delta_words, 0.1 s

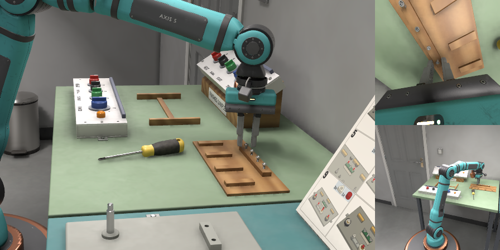R 156 413 1163, 0 100 0, -100 0 4, 21. Base. Camera 448, 1 31 95, 100 -4 0

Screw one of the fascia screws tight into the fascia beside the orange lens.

R up 1 away 1 close 21 B500500500
